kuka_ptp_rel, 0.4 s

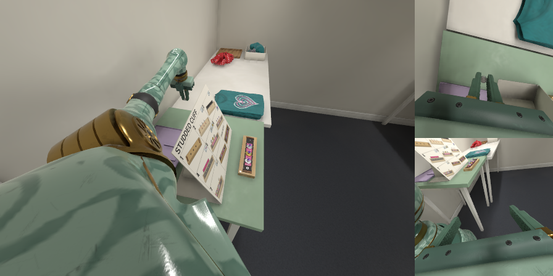R joints -39 42 11 128 -93 52 -94, 276 -215 70, 42 81 -42, 89 -45 3, 110. L joints 28 65 18 55 82 -114 -138, 369 760 158, 15 16 -98, 70 -71 -1, 14. Torso joints 331. Base. Head 60 45. Camera 109 71 570, 35 62 -70, 87 -50 0

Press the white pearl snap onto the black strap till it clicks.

L: PTP_REL {A1 29.72, A2 -1.41, A3 -16.94, A4 -14.36, A5 -9.89, A6 1.41, A7 -5.90}
L: GRIP(0.0)
